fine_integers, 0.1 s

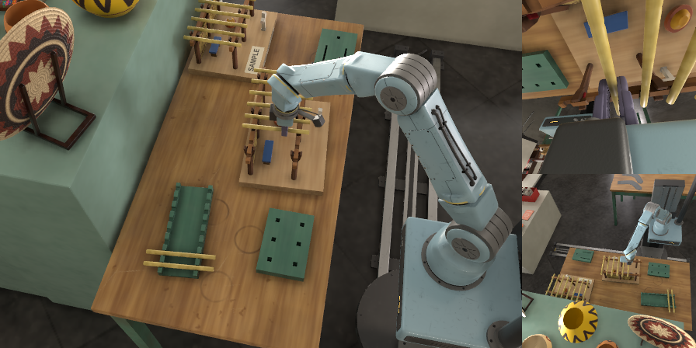R 555 -252 170, 0 0 -100, 6 -100 0, 11. Base. Camera 453 585 1294, 11 -52 -85, -98 -19 0
55463,-25183,16958,31390,1009,-5,1072,0,0,0

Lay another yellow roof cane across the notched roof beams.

55462,-25182,16258,31384,1003,13,0,2,-2,0
